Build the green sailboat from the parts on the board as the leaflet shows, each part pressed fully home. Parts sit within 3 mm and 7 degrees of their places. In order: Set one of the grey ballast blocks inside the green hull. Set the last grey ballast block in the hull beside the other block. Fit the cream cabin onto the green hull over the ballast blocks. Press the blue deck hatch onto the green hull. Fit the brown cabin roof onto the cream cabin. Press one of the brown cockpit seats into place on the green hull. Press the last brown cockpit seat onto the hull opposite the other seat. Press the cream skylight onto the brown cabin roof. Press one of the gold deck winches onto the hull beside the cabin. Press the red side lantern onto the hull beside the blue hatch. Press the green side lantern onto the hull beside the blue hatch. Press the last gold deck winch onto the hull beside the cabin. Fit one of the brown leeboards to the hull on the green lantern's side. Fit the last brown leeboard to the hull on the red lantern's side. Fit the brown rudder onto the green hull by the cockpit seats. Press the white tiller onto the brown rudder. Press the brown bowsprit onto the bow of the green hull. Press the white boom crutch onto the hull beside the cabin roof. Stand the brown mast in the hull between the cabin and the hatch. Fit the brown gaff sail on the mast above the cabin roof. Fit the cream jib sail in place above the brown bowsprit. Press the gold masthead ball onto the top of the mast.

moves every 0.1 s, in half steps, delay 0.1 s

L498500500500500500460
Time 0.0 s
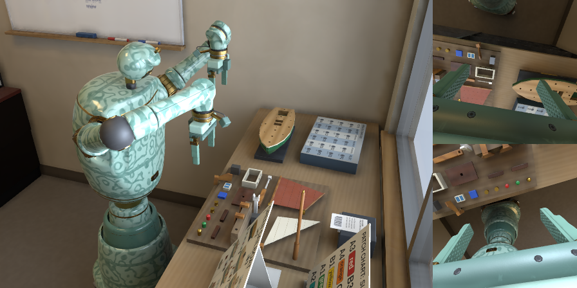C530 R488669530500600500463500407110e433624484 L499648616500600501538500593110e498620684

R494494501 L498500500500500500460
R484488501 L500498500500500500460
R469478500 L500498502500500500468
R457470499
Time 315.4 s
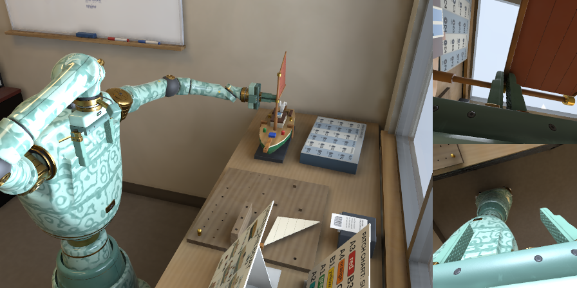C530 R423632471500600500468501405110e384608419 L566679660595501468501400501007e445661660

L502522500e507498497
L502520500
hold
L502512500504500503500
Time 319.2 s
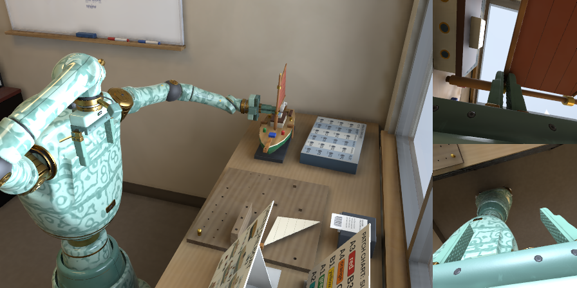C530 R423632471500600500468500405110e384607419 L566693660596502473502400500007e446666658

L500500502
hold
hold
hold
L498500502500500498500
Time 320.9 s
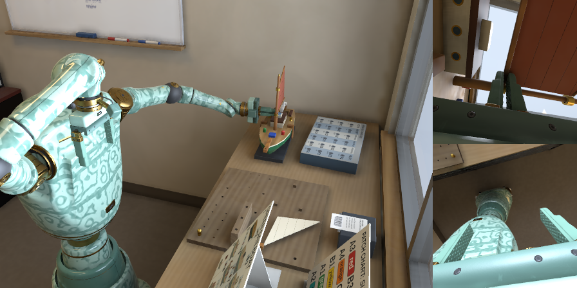C530 R423632471500600500468501405110e384608419 L565696660597500474500400501007e447668657

hold
hold
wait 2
L500510500
L500514500
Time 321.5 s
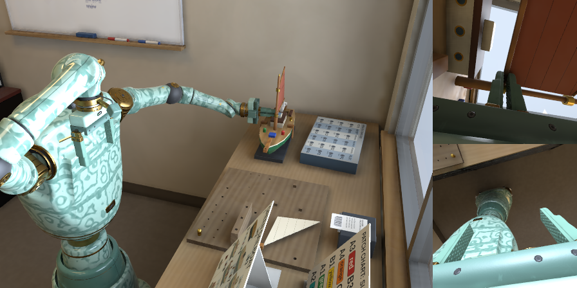C530 R423632471500600500468501405110e384608419 L565696660597500474500400501007e447668657

L500518498503502505500
L500520498
L500522498505500507500
L500524500
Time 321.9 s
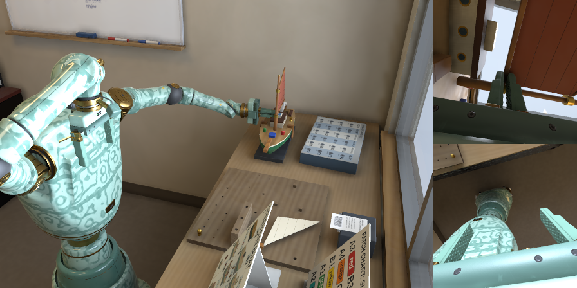C530 R423632471500600500468501405110e384607419 L565697660596500473500400501007e448669657

L500524500505500507500
hold
L500520500
L500514500503500505500
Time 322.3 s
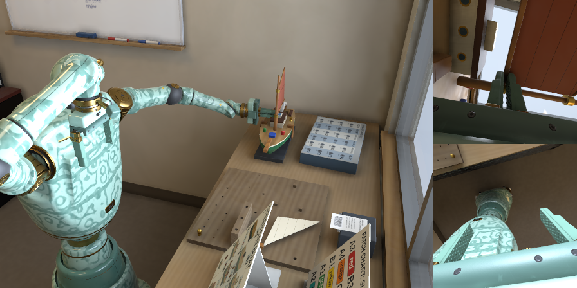C530 R422632471500600501468501405110e384608419 L565697660597501474501400501007e448669657

L500510500502500502500
L500506500502500500500
L500504500
hold
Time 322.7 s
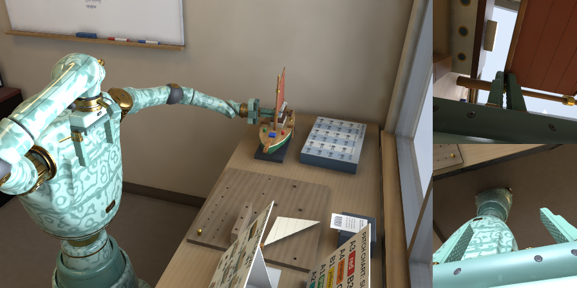C530 R423632471500600500468501405110e384608419 L565697660597500474500400501007e448669657

hold
L500500500500500500500
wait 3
L500500500500500500510
L500500500500500500508
hold
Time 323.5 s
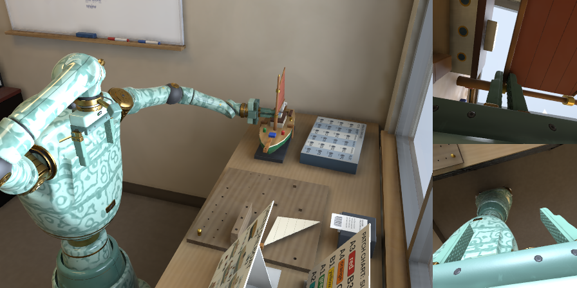C530 R423632471500600500468500405110e384607419 L565697660596500474500400501017e447669657

hold
hold
hold
L487502502502500500500
L474502505
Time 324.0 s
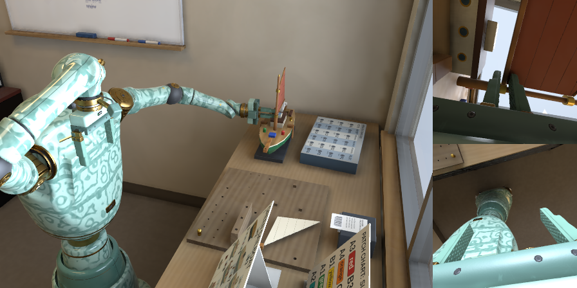C530 R423632471500600500468500405110e384607419 L565698660596500474501400501015e447668658

L459496510502502502500
L450488506499504504500
L451468490494512509500
L459452471491520514515
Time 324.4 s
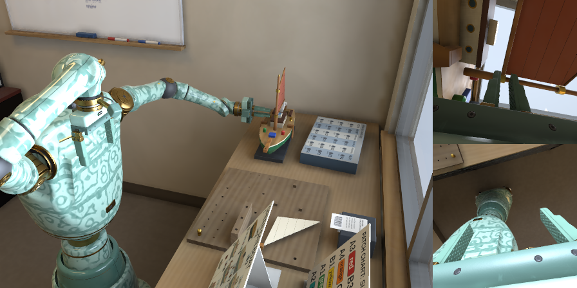C530 R423632471500600500468500405110e384608419 L557696661596503472503400501015e441664662

L467442461490526520500
L470440457491528523500
L472442458493530525500
L472444456493530525500
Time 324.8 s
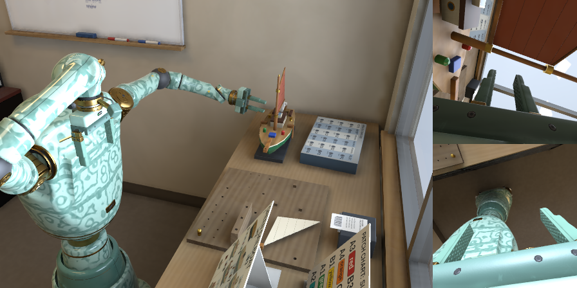C530 R423632471500600500468500405110e384607419 L550684653588513455517402505030e434655667

L474444456493528525500
L474444456495528524500
L474444458497528524500
L474446458499528526500
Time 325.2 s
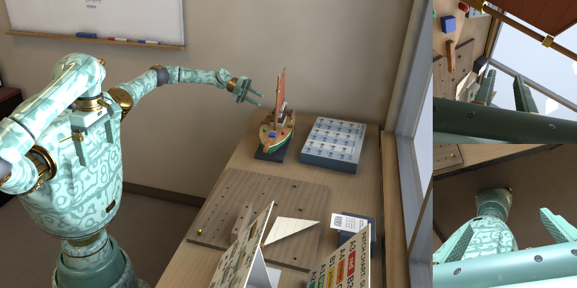C530 R423632471500600500468500405110e384607419 L544671643572526436537407503030e433651667

L473446460499528526500
L473448460501528525500
L473446460501528525500
L475448460503526525500
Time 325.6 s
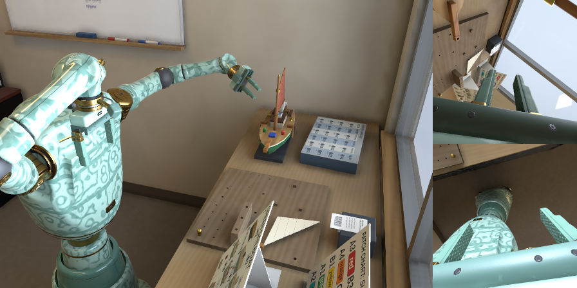C530 R423632471500600500468500405110e384607419 L539659635552538423553415494030e440654663

L477452463503526523500e554490466
L479456465504524521500
L480458469505522517500
L483466474503518515500
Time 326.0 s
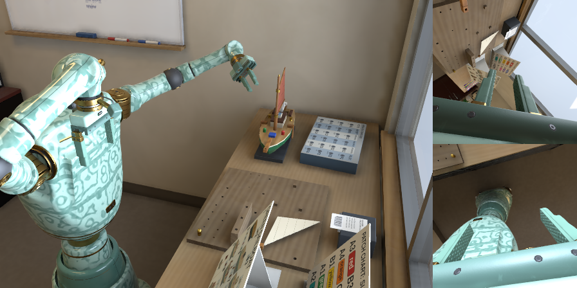C530 R423632471500600500468500405110e384608419 L535651628534546418562424483030e449652658

L486474479504514511500
L489480485502510509500
L493488493501506504500
hold
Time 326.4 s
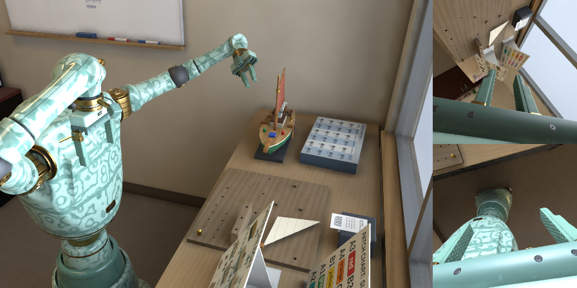C530 R423632471500600500468500405110e384608419 L532645625523550416566429475030e455647652

hold
hold
B502501494
B506502482
B510503468
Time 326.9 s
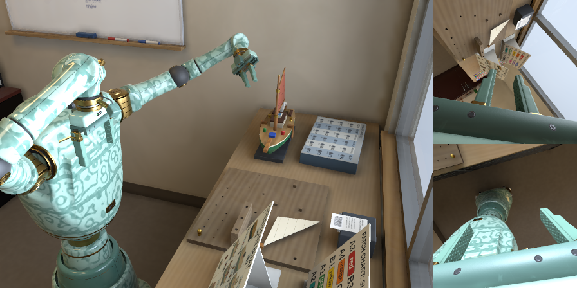C530 R422632471500600500466500406110e382608419 L535645622521550416565429474030e459647651

B514504457
B518505446
B521506437
B523507428
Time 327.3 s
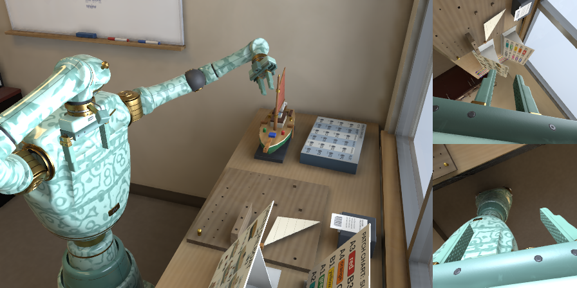C530 R418632462500600500453500412110e371608417 L552645595508550414561429465030e481647635

B525507424
B526507421
B526507421
B526507421
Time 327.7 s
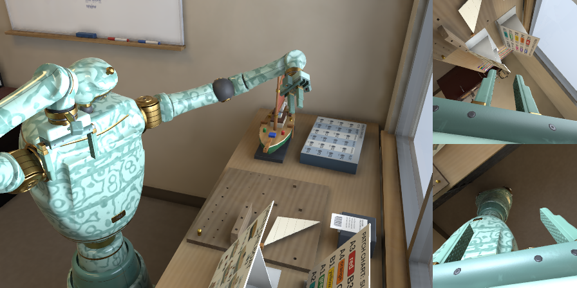C530 R411632453500600500436500423110e358608418 L568645557491550414553429453030e503647614

L498498500 B525507426
B523507432
B519506440
B516505450
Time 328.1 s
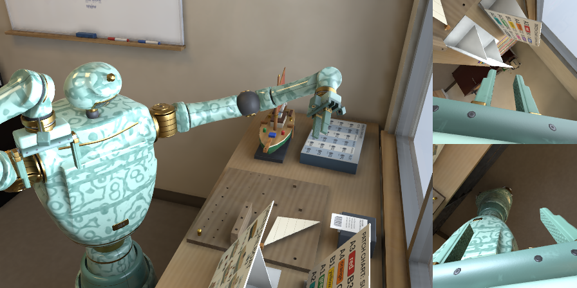C530 R402632444500600500422501438110e342608421 L577646513473550418542429443030e526647582

B513504461
B509503474
B504501487
hold
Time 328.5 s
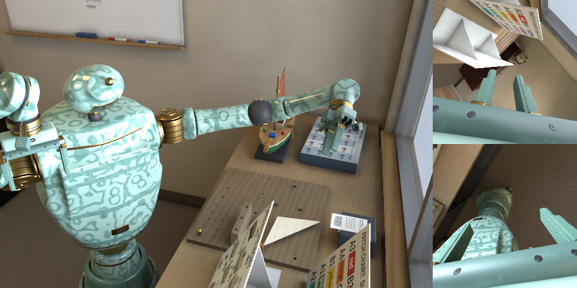C530 R397632441500600500416500446110e333608425 L578646491465550421536429439030e536647561

hold
hold
hold
hold
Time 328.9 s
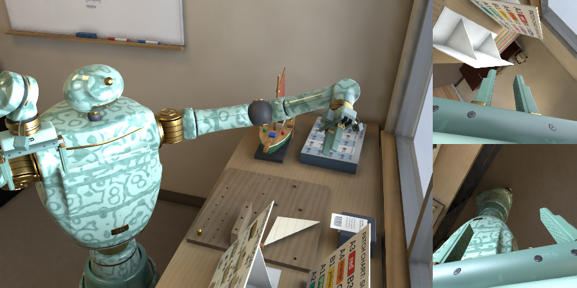C530 R396632441500600500416500446110e333608425 L578645492465550421536429439030e536647562

hold
L492510500502504502500
L486524497505508503500
L479538494511514506500
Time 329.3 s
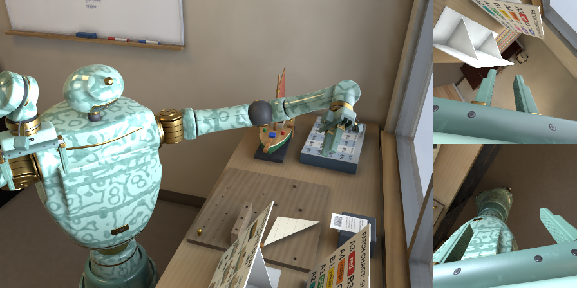C530 R396632441500600500416500446110e333608425 L576648491462551423535430437030e536647561

L473550492515518507500
L463564492519522508500
L458574494521524508500
L455580493523526509500
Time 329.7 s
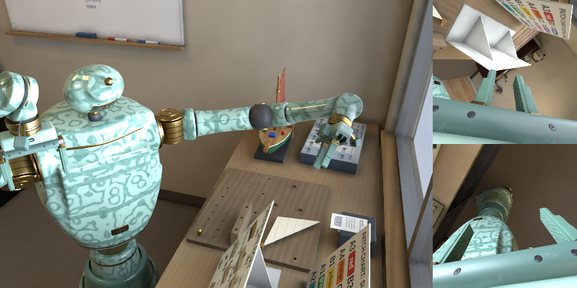C530 R396632441500600500416500446110e333608425 L571659490451556434529439426030e536649559

L455582491525528507500
L453584490525530507500
L455584493525530505500
L456586495526528503500
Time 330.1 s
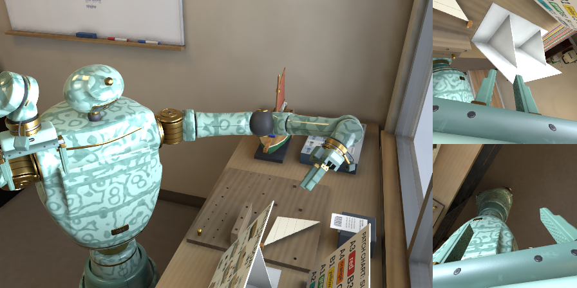C530 R396632441500600500416500446110e333608425 L561676488436563456516454412030e537652554

L456584493526528503500
L456586493528528502500
L456584493527528499500
L456586495527530497500
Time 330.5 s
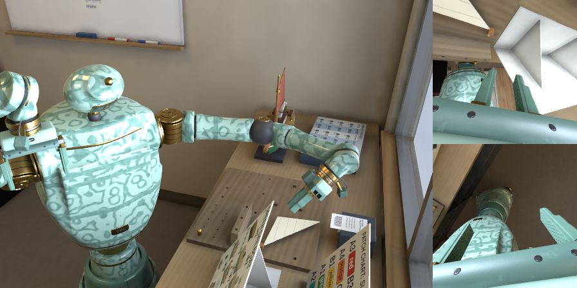C530 R396632441500600500416500446110e333608425 L551697487428568486495475403030e536657544

L458584496525528497500
L462580496523526497500
L468572498521522496500
L472562498517518495500
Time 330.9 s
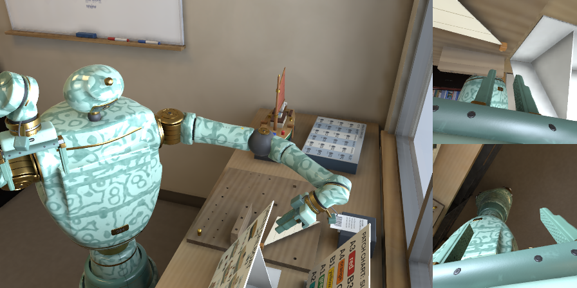C530 R396632441500600500416500446110e333608425 L543712486429570509478490403030e535661537

L476552497513514495500
L480540500509510496500
L485528501505506497500
L492514500
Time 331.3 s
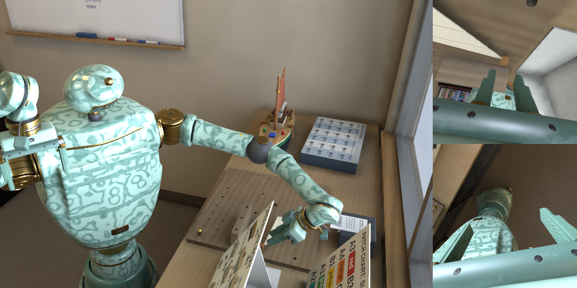C530 R396632441500600500416500446110e333608425 L538723486433571522468499405030e533666531

L498504500500502500500
hold
hold
L495504505
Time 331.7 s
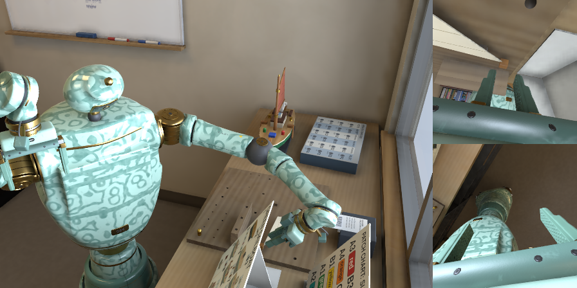C530 R396632441500600500416500446110e333608425 L538723486433570523467499406030e533666530

L488510510
L481518512502500500500
L477522512
L478522508
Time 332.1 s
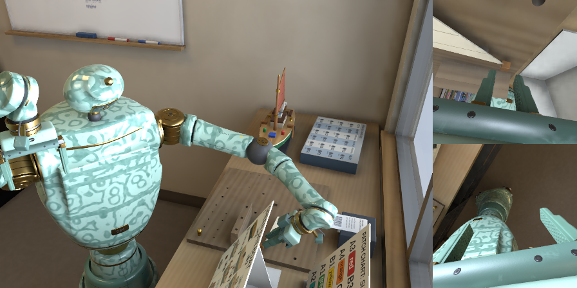C530 R396632441500600500416500446110e333608425 L535726487433570523467500406030e534667533

L482518507
L487512505
L491508504
hold
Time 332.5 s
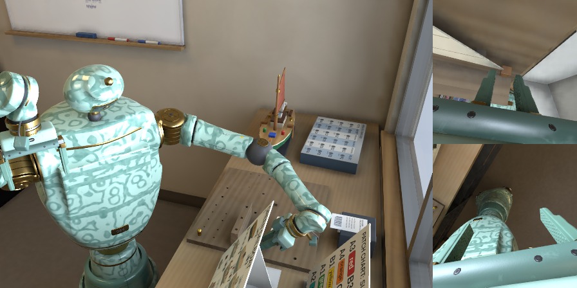C530 R396632441500600500416500446110e333608425 L532730489433570523467500405030e534670537

hold
hold
L500498500500500500470
hold
hold
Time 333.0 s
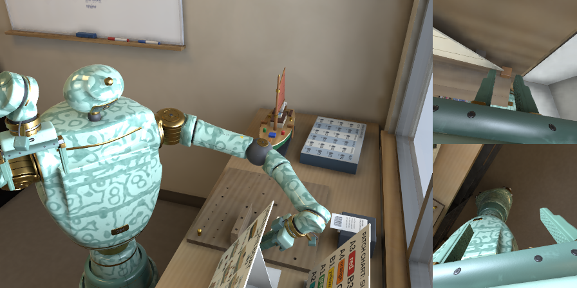C530 R396632441500600500416500446110e333608425 L532730489433570523467500405015e534670537

hold
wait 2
L498490502
L498478502
L499462504498500498500
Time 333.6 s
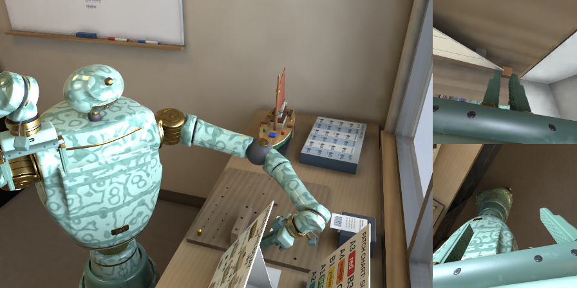C530 R396632441500600500416500446110e333608425 L532728489433570523467500405015e534670537

L499448506497502493500
L499432514496506489500
L498422520493508482500
L499414524491512476500
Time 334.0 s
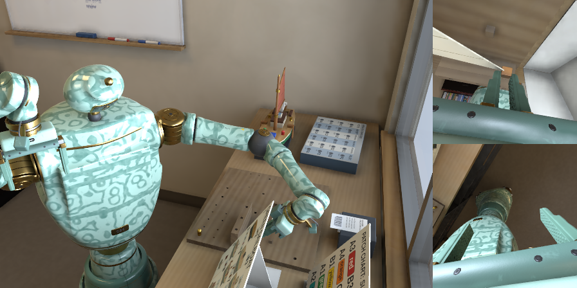C530 R396632441500600500416500446110e333608425 L532717491438575523465500406015e535665542

L499408524488514471500
L500412520488514471500
L499416514486514471500
L501424504486514471500
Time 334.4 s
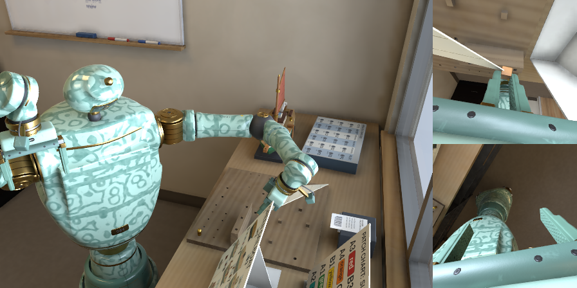C530 R396632441500600500416500446110e333608425 L532699495457588520456499410015e537655554

L503428495484516468500
L505436485484516470500
L504444478483514472500
L503456474483512474500
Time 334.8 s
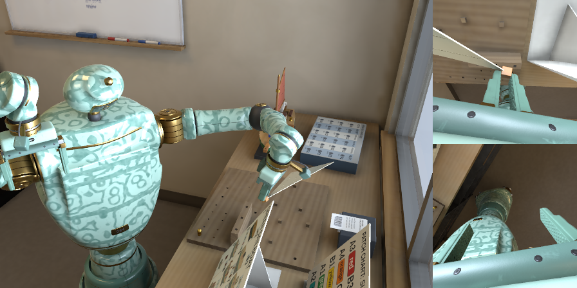C530 R396632441500600500416500446110e333608425 L533683493482598511445500416015e536647557

L503470474484512476500
L503490476488510481500
L504506478489508485500
L503522484492506490500
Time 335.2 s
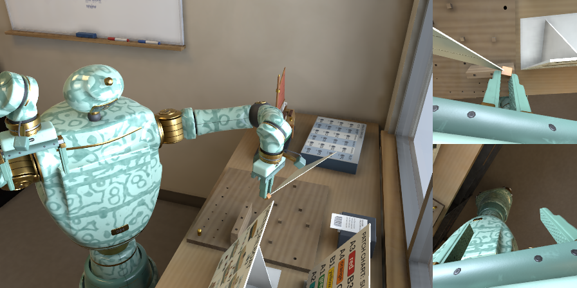C530 R396632441500600500416500446110e333608425 L534680487497600502439500421015e536647557

L502530492495502495500
L500520498
hold
hold
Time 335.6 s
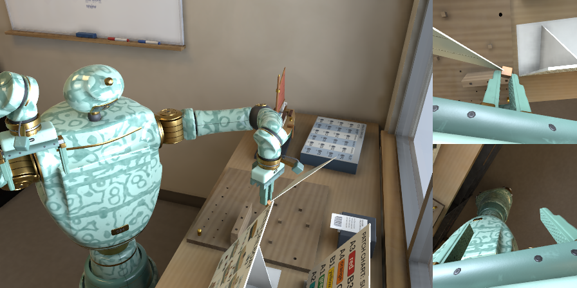C530 R396632441500600500416500446110e333608425 L534684486499600500439499421015e536649557

hold
B499500503
B496501511
B491502524
B485502537
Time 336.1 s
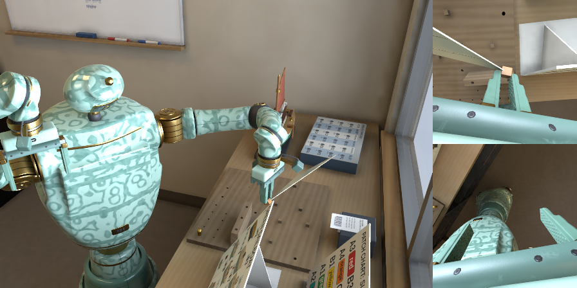C530 R399632442500600500417501444110e336608425 L535684492499600500441500419015e535649563

B481503549
B477503559
B473504568
B471504573
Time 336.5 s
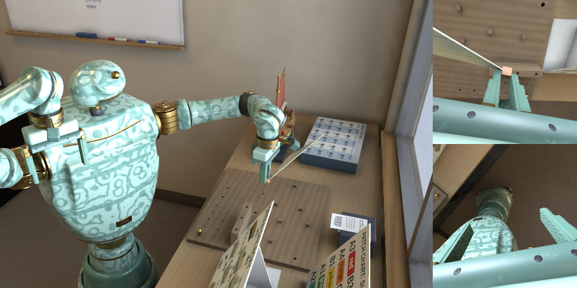C530 R408632451500600500426501433110e346608424 L536684519499600500453499412015e528649584

B470504577
B469503580
B469503580
B469504578
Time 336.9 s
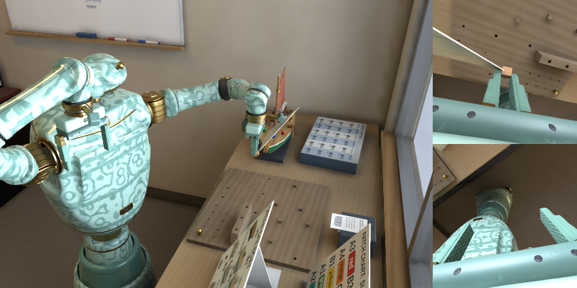C530 R421632469500600500445500416110e370608428 L528684567499600499477499403015e500649632

L498500500500502498500 B472504572
B475504564
B478503556
B482503546
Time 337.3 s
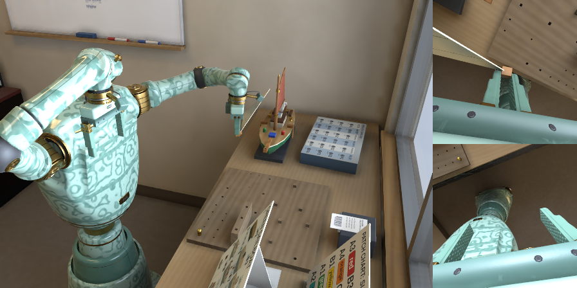C530 R428632484500600500462500407110e385608434 L514685601500600499495499400015e475649660

B487502534
B492501521
hold
L500498498
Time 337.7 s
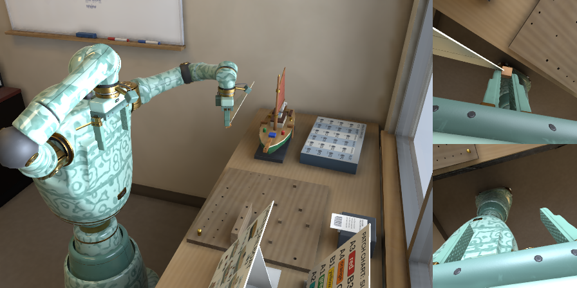C530 R429632490500600500469500405110e391608437 L507685612500600499502499400015e464649668

hold
hold
hold
hold
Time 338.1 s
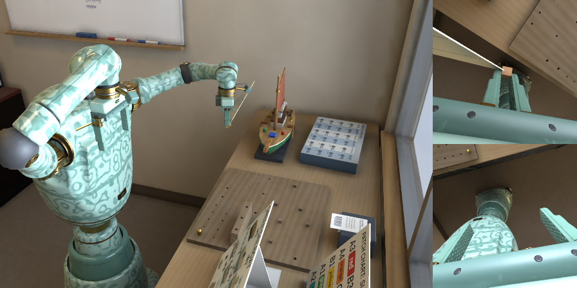C530 R429632490500600500469500405110e390608437 L508684612500600499502499400015e464649668

hold
L506502499501502496500
L514506501500504492500
L523508499501506486500
L529512498500506482500
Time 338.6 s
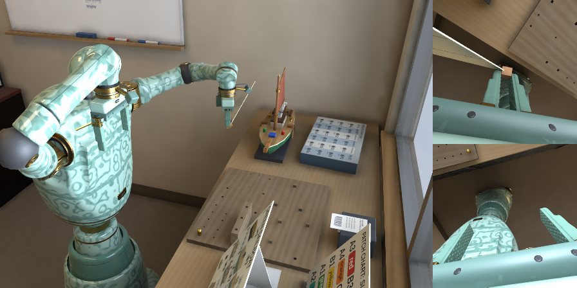C530 R429632490500600500469500405110e390608437 L510685612504600499500499400015e464649668

L535514497500508478500
L543518499499510475500
L549522498498512471500
L554524497499514467500
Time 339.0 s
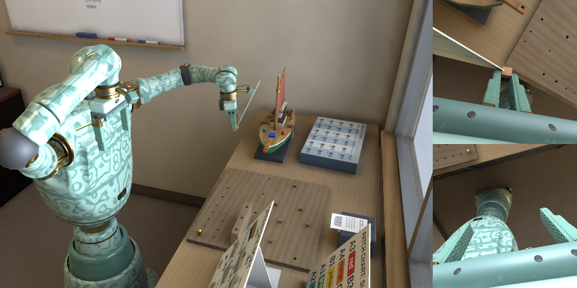C530 R429632490500600500469500405110e390608437 L516688611517599499494500400015e464651669

L556524497497514465500
L556524495495514466500
L554524495495514466500
L554522495495514466500
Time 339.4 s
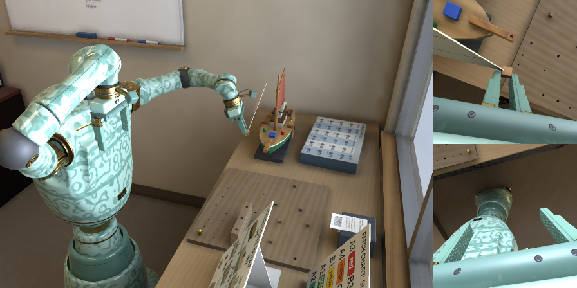C530 R429632490500600500469500405110e390608437 L529694610541591492483499401015e461656671

L550522494494514468500
L546522495493512472500
L540520496495510476500
L533520497494508478500
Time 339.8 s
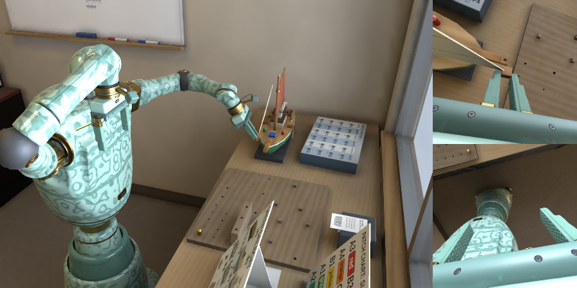C530 R429632490500600500469500405110e390608437 L539699608558580484474499403015e459660672

L527518497495508483500
L523518499497506485500
L516516499498504489500
L508514500497502493500
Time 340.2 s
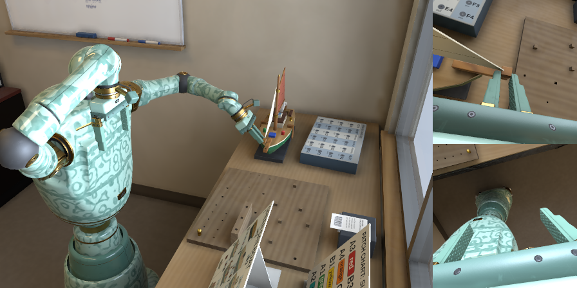C530 R429632490500600500469500405110e390608437 L545703608566572479469500405015e459662673

hold
L500502500
hold
hold
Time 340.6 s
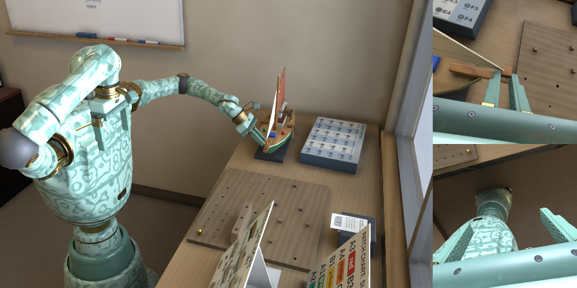C530 R429632490500600500469500405110e390608437 L546705607567571477469499405015e458663673

hold
L498502498500502500500
L497506495498502502500
L499510496498502502500
L498510498
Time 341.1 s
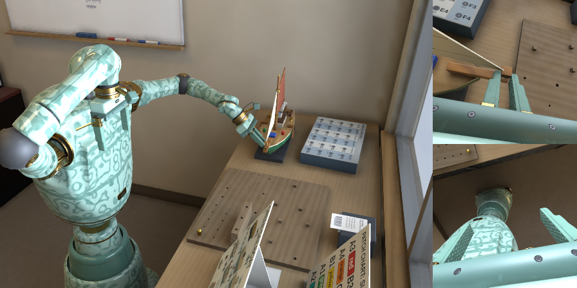C530 R429632490500600500469500405110e390608437 L546706607566571476468498405015e458663673

L500510500
L500510500
L498512500
L498514500
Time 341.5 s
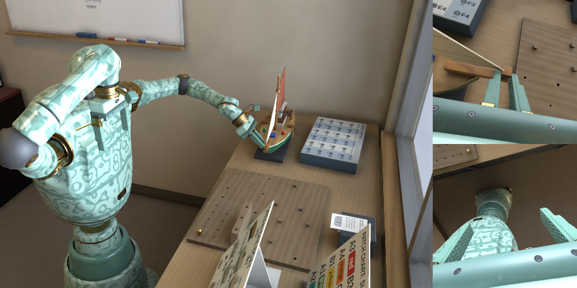C530 R429632490500600500469500405110e390608437 L546708607567570476468498405015e458664673

L500512500
hold
hold
hold
